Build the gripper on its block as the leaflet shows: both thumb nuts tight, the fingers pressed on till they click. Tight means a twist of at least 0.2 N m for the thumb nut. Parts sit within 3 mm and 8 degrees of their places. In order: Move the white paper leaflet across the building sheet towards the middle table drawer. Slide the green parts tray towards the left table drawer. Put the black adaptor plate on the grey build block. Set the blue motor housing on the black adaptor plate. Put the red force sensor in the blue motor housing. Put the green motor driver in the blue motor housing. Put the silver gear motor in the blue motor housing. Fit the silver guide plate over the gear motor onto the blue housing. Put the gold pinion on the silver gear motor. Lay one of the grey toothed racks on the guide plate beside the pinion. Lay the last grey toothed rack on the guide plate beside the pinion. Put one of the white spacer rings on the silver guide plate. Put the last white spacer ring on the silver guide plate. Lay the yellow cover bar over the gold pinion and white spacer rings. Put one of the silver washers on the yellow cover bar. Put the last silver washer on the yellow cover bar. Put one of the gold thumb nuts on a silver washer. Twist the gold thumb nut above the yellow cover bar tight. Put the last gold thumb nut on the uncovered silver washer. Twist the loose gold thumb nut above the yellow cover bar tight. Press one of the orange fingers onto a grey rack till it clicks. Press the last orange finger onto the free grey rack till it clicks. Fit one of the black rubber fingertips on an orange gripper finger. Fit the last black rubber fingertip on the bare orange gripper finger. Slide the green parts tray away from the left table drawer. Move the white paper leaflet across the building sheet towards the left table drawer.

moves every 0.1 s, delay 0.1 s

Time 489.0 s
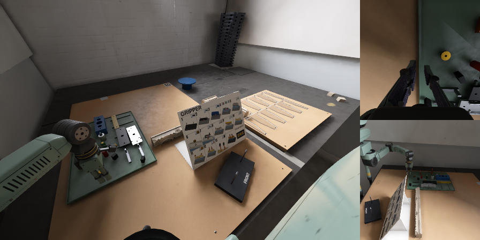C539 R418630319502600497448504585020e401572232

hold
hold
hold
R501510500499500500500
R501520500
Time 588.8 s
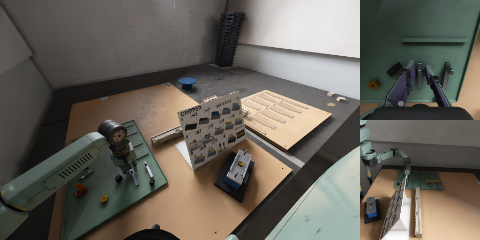C539 R441639329501600500584499555023e398583249

hold
R500500500
R500500500500500500477
hold
hold
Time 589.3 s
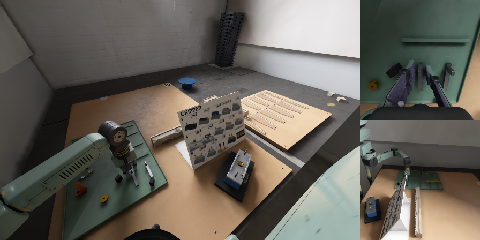C539 R440639329501600500584499555023e398583249

hold
hold
hold
hold
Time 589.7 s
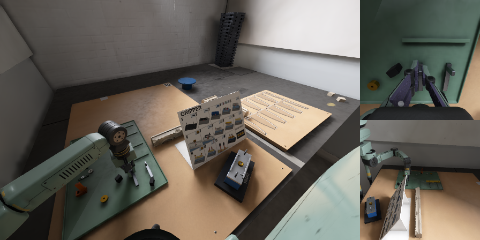C539 R440639329501600500584499555007e398583249

hold
hold
hold
R500491500
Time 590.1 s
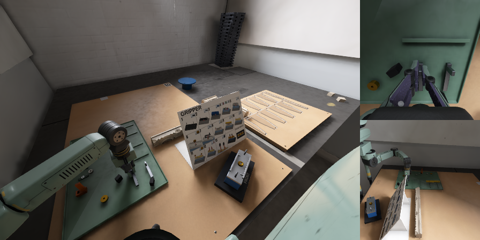C539 R440639329501600500584499555006e398583249

R502481500500501500500
R508474498500503500500
R518471496500505500500
R532476493500508500500
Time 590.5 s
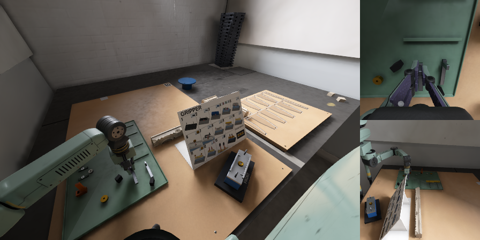C539 R442632329501600501585499553006e399580250

R544485490499512500500
R548489490499514500500
R551489491500514500500
R550490493500514499500
